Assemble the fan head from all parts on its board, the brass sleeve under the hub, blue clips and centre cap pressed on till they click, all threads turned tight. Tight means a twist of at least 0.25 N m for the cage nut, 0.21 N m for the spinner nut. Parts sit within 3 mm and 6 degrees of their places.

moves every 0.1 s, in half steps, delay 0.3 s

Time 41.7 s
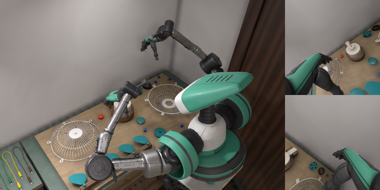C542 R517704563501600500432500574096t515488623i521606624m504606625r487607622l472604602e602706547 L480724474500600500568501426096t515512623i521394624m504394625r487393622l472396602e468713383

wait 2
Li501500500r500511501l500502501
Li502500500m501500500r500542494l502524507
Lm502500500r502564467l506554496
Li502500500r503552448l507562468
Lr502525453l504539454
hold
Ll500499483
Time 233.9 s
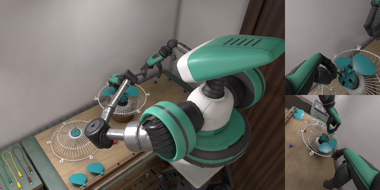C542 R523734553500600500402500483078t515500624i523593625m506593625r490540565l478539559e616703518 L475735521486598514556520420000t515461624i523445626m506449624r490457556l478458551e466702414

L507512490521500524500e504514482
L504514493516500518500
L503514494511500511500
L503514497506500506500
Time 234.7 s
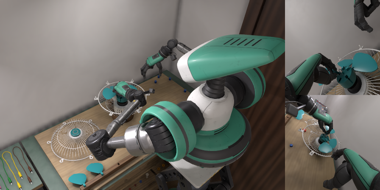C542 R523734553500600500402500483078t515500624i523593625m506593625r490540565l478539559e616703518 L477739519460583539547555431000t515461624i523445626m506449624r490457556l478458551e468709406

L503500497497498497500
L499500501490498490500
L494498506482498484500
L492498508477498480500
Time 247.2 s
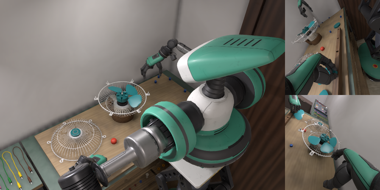C542 R523734552500600500402500483078t515500624i523593625m506593625r490540565l478539559e616703518 L462776418500600500463500407000t515461624i524444625m506448624r490460565l479461559e464667340

L506446542501486499500r500500497l500500498
L508438562501480499500t501491497i498509497r500500497l500500498
L510432575501476499500l500500498
L510430578503476500500
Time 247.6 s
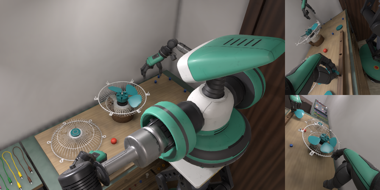C542 R523734553500600500402500483078t515500624i523593625m506593625r490540565l478539559e616703518 L462769420501600501465501406000t515460624i524444625m506449624r490460561l479460555e465663339

L511430579503474500500t502490497r499499498l500499498
L511430579503474500500
L510432581503474500500
L508436582503472500500m500501500r500498499l500499499
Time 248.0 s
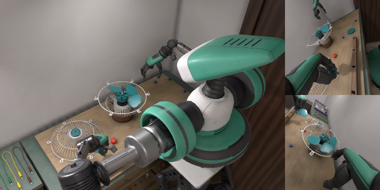C542 R523734553500600500402500483078t515500624i523593625m506593625r490540565l478539559e616703518 L464755435501600502480502402000t515460624i524444626m506449623r491460558l479460553e465662340

L510444586503472500500
L511454593503472500500
L514468599503472500500i498510496e476588586
L514478602503474500500t502489496m500502499
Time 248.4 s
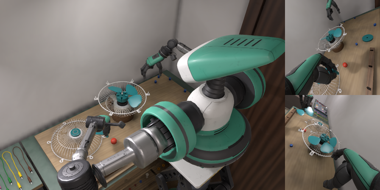C542 R523734552500600500402500483078t515500624i523593625m506593625r490540565l478539559e616703518 L466740452500600504499504400000t515460624i524444626m506449624r490459557l478459551e462670344

L514490605503474500500t503487495i498511495m500503498
L514496605504474501500t503485494i497512495
L514500605503474503500
L514502605501476501500t503486495m500503499
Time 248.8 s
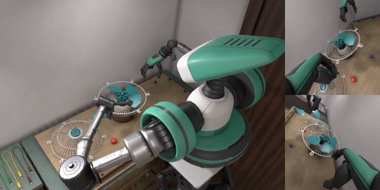C542 R523734552500600500402500483078t515500624i523593625m506593625r490540565l478539559e616703518 L469733472500600505519505402000t515460624i524444626m506449624r490458556l478458551e457688362

L516502603501476501500
L514502602503476503500
L513502600503476503500e534506607
L511504591503478503500e535498595
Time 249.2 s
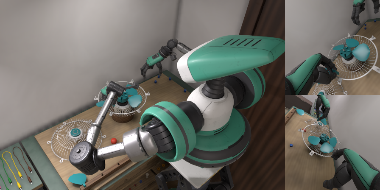C542 R523734553500600500402500483078t515500624i523593625m506593625r490540565l478539559e616703518 L472732495498600507538507408000t515459624i523444625m506449623r490458556l478458551e459701388

L510508566503484503500e528498568
L506512540501490501500
L501510516t503487495m500502499
Lt502491497i498511496m500499500
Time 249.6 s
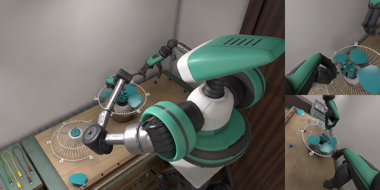C542 R523734553500600500402500483078t515500624i523593625m506593625r490540565l478539559e616703518 L474731516496600508553508416000t515460624i523444625m506449624r490458556l478458551e466703410

hold
hold
L501502499504498504500m500501500
L503504497510496510500
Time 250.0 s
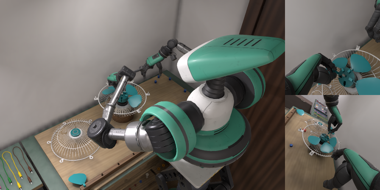C542 R523734553500600500402500483078t515500624i523593625m506593625r490540565l478539559e616703518 L475733522495600508557509418000t515460624i523444625m506449624r490458556l478458551e469703416

L506508492514496517500
L507510490517496520500
L508510489520494523500
L508510489521494524500
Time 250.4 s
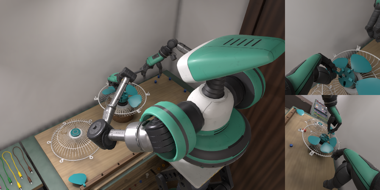C542 R523734553500600500402500483078t515500624i523593625m506593625r490540565l478539559e616703518 L475734522492599511558514420000t515460624i524444626m506449624r490458556l478458551e469704415

L508512489521494524500
L508510492521494524500
L508510492520494523500t503490497
L508512492518494518500t503491497
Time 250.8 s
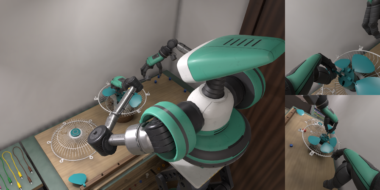C542 R523734552500600500402500483078t515500624i523593625m506593625r490540565l478539559e616703518 L476735520475594524557534425000t515460624i523444626m506449624r490458556l478458551e469709410

L506514494514496514500e506508494
L504514496508498511500
L500510497
L501510499501500501500
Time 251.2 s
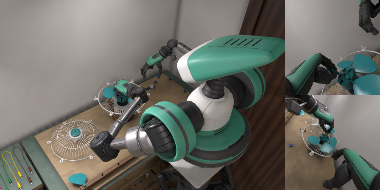C542 R523734553500600500402500483078t515500624i523593625m506593625r490540565l478539559e616703518 L477737518460584536553554435000t515460624i523444625m506449624r490458556l478458551e472713407

L501506499
L503504497
L504502496499500499500
L503502497496500496500
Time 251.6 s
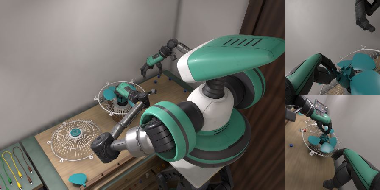C542 R523734553500600500402500483078t515500624i523593625m506593625r490540565l478539559e616703518 L477740518455580539551559437000t515460624i523444625m506449624r490458556l478458551e472714406

L499500501492498489500
L494498506484498482500
L493498507480498477500
L490498507477498475500
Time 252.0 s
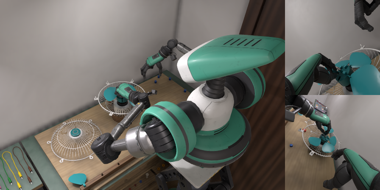C542 R523734553500600500402500483078t515500624i523593625m506593625r490540565l478539559e616703518 L478741517456581538552558437000t515461624i523444625m506449624r490458556l478458551e472714406

L489498508477500475500
L490500510477500475500
L490502510479502476500
L490504507483502480500
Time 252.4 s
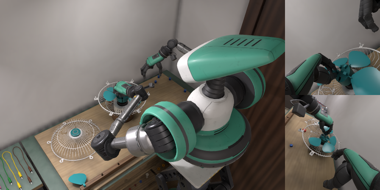C542 R523734552500600500402500483078t515500624i523593625m506593625r490540565l478539559e616703518 L477741518469592526561540431000t515461624i523444625m506449624r490458556l478458551e472712409

L494504506487502487500
L497506503493502493500
hold
hold
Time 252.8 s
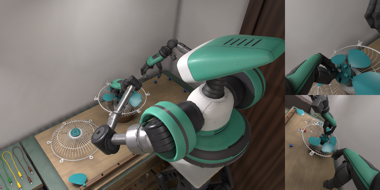C542 R523734553500600500402500483078t515500624i523593625m506593625r490540565l478539559e616703518 L476741520486598512565518426000t515461624i523444625m506449624r490458556l478458551e472710414

hold
L499500501500506500500e492492497
L499500504500516500500
L497500506500526500500
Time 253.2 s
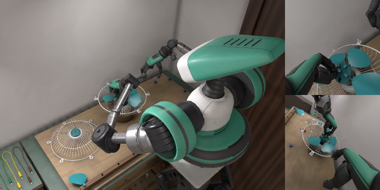C542 R523734553500600500402500483078t515500624i523593625m506593625r490540565l478539559e616703518 L475742520489599509565514425000t515461624i523444625m506449624r490458556l478458551e472709415

L497500506500534500500
L497500506500538500500
L499500507501540499500
L499502507501540499500
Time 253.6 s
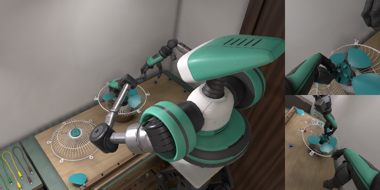C542 R523734553500600500402500483078t515500624i523593625m506593625r490540565l478539559e616703518 L475743521490599510556514418000t515461624i523444625m506449624r490458556l478458551e470708413

L500500508500538500500
L500500508500538500500
L500502508501538499500
L501502507501538499500
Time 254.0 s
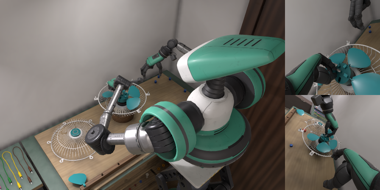C542 R523734552500600500402500483078t515500624i523593625m506593625r490540565l478539559e616703518 L475743523493599512530514406000t515461624i523444625m506449624r490458556l478458551e467705410

L501502507500538500500t502489496i498511495
L501502507500540500500i498512495
L503500508500540500500t502488496
L503500508500538500500t502487496i497512495
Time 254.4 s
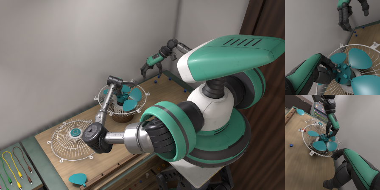C542 R523734552500600500402500483078t515500624i523593625m506593625r490540565l478539559e616703518 L475743524497599514503514401000t515461624i523444625m506449624r490458556l478458551e465702409

L504500507500538500500m500502499
L504500507500540500500t503486495i497513494
L503502506500540500500
L506502506500538500500t503488496i497513495
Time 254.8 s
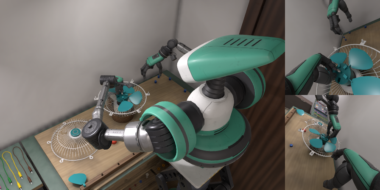C542 R523734553500600500402500483078t515500624i523593625m506593625r490540565l478539559e616703518 L476743526501599514474513404000t515460624i524445625m506449624r490458556l478458551e464700413

L506500506500534500500t503486495
L504500504500528500500
L503500503500520500500
L501500501500510500500t504488496
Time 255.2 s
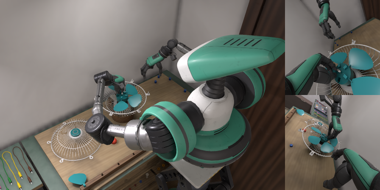C542 R523734552500600500402500483078t515500624i523593625m506593625r490540565l478539559e616703518 L477743527505599513448514416000t515460624i525445625m506449624r490458556l478458551e467698419

Lt503491497i498510496m501500500
hold
hold
Lt502492498i498508497
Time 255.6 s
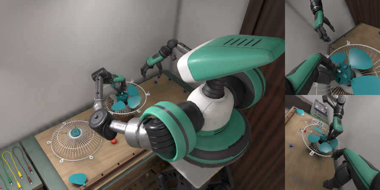C542 R523734553500600500402500483078t515500624i523593625m506593625r490540565l478539559e616703518 L478743528507599512436514425000t514460624i524445625m506449624r490458556l478458551e470697424

Lt501497499i499503499
Lt500501500i500499500m499500500
Li500499500m500499500
Lt500502500i500499500m500498500
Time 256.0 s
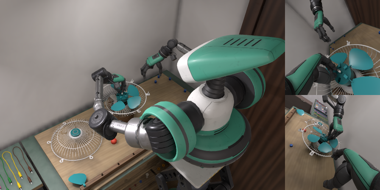C542 R523734553500600500402500483078t515500624i523593625m506593625r490540565l478539559e616703518 L478743528507599512436514425000t515460624i524445626m507448624r490458556l478458551e470697424

Lt500503500i500498500m500497500
Lt500507500i499496499m500493500r500500501l500500501
Lt500511500i500492499m500488500r500500503l500501504
Lt500512501i500494500m500490501r500501503l501503504
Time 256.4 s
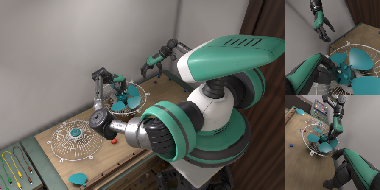C542 R523734553500600500402500483078t515500624i523593625m506593625r490540565l478539559e616703518 L478743528507599512436514425001t515461624i524442626m507447624r490458556l478458551e470697424

Lt500511500i500497500m500495501r500502507l500501504
L499500499t500509501
Lr500500504l500500502
Lr500500502
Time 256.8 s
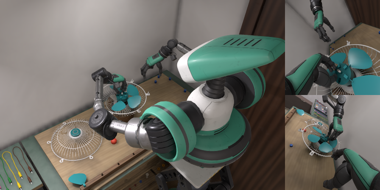C542 R523734553500600500402500483078t515500624i523593625m506593625r490540565l478539559e616703518 L478743528507599512436514425017t515468624i524435625m507437624r490458559l478460554e470697424

L500500500t500503501r500500502l500500502
Lt500502501l500500502
L500500500t500501501
L500498500t500500501l501500501
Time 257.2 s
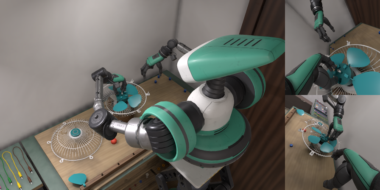C542 R523734553500600500402500483078t515500624i523593625m506593625r490540565l478539559e616703518 L478743528507599512436513425024t515475624i524435625m506436625r490459565l478460557e469697424

L500484497t501499500l501500501
L497468492
L490464462500498500500t500497499e469492458
L482474428499494501500e455498424
L477484404497494500500t499498500
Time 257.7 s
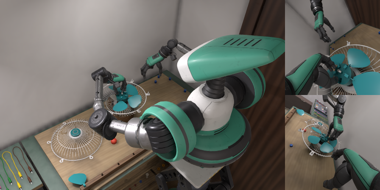C542 R523734553500600500402500483078t515500624i523593625m506593625r490540565l478539559e616703518 L478741528507599512436513425024t515474625i524435625m506436625r490460566l479460559e469697423

L476486397497494500500
L475488398497492500500t500499500
L476492400496492499500
L476498400496494499500
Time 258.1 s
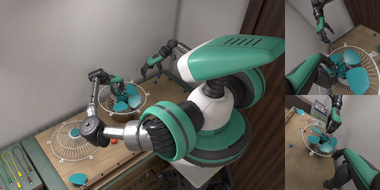C542 R523734553500600499402500483078t515500624i523593625m506593625r490540565l478539559e616703518 L474736515506599511438512423021t515472624i524435625m507436625r490460566l479460559e461696409

L475504398496494501500
L473514400496494501500
L475522401496492499500
L476532402496492499500e504464411
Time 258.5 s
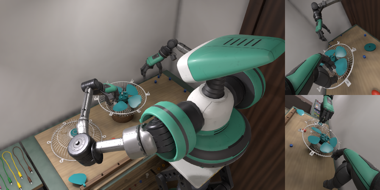C542 R523734553500600500402500483078t515500624i523593625m506593625r490540565l478539559e616703518 L469734493505599510442511419020t515471624i524435625m507436625r490460566l479460559e456695387

L476536405496494501500
L476538408496494501500
L476536408497494500500
L476538405497492500500
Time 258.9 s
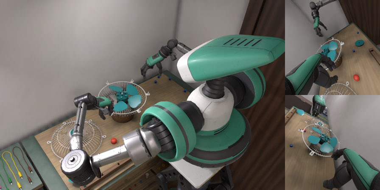C542 R523734552500600500402500483078t515500624i523593625m506593625r490540565l478539559e616703518 L463739472503600508447509416020t515471624i524435625m507436625r490460566l479460559e456690366

L476538405497492500500
L476538408496494501500
L476538408494494500500
L475540407496494499500
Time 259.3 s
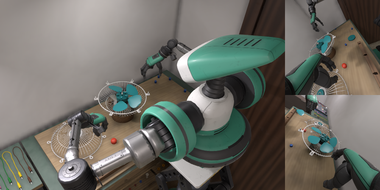C542 R523734553500600500402500483078t515500624i523593625m506593625r490540565l478539559e616703518 L458747452502600506451506413020t515471624i524435625m507436625r490460566l479460559e459679350

L475540407497492500500
L476538405496492501500
L477538407496494501500
L477536409496494501500
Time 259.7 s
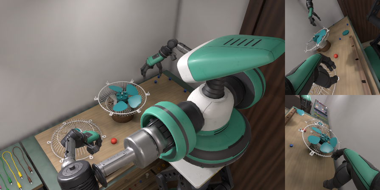C542 R523734553500600500402500483078t515500624i523593625m506593625r490540565l478539559e616703518 L453756432502600504455504411020t515471624i524435625m507436625r490460566l479460559e463667342

L477536415497494500500
L482528431499496501500
L489518452499496501500
L493510476
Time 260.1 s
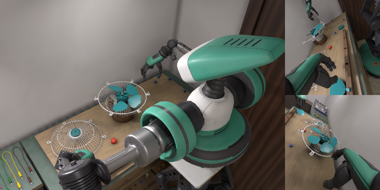C542 R523734552500600500402500483078t515500624i523593625m506593625r490540565l478539559e616703518 L448764413501600502460502408020t515471624i524435625m507436625r490460566l479460559e466659339

L499504493
hold
hold
Lt500499500i500501500m500501500
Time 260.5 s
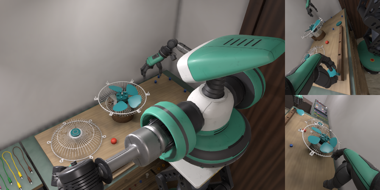C542 R523734552500600500402500483078t515500624i523593625m506593625r490540565l478539559e616703518 L445769402501600501463501407020t515471624i524435625m507436625r490460566l479460559e467658337

L500502500t500496499m500502499
L499508501t500499500m500501500
L500510503t500496499i500502499m500502499
L500510503500502500500t500501500i500501500m500499500
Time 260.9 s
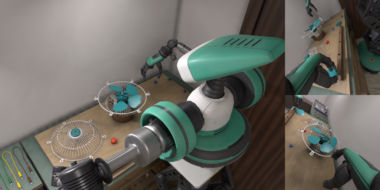C542 R523734553500600500402500483078t515500624i523593625m506593625r490540565l478539559e616703518 L445769402501600501463501407019t515470624i524436625m506436625r490460566l479460559e467658337

L499510501
L499510501t500502501m500499501
L499510501
L500510500
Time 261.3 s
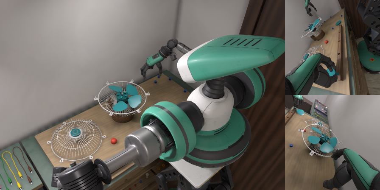C542 R523734553500600500402500483078t515500624i523593625m506593625r490540565l478539559e616703518 L445771402501600501462501407016t515468624i524437625m506437624r490460566l479460559e467659338

L500510500
L500510500
L500510500
L500512500
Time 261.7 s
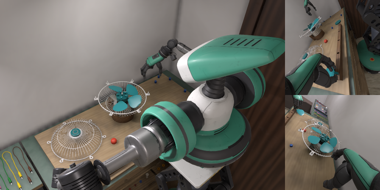C542 R523734552500600500402500483078t515500624i523593625m506593625r490540565l478539559e616703518 L444773402501600501462501407018t515470625i524437625m507437625r490460566l479460559e466661338

L500512500
L501510499
hold
L500500500
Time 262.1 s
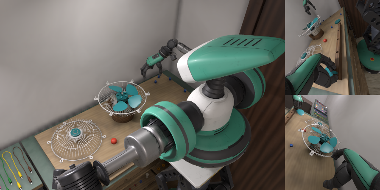C542 R523734552500600500402500483078t515500624i523593625m506593625r490540565l478539559e616703518 L444776402501600501462501407017t515470625i524437625m507437625r490460566l479460559e465663339

hold
hold
hold
hold
Lt500501500
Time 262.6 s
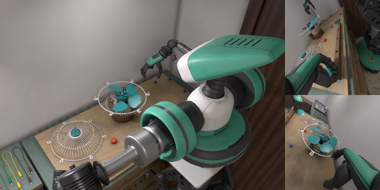C542 R523734552500600500402500483078t515500624i523593625m506593625r490540565l478539559e616703518 L444776402501600501462501407017t515469624i524437625m507437625r490460566l479460559e465664339

Lt500499500m500501500
L501500501t500494500i500504500m500505500
L500500503t500495500m500505500
L500500503t500494500i500504500m500505500
Lt500494500i500505500m500505500
Lm500505500
Lt500499499i500505500m500500499
Li500505500
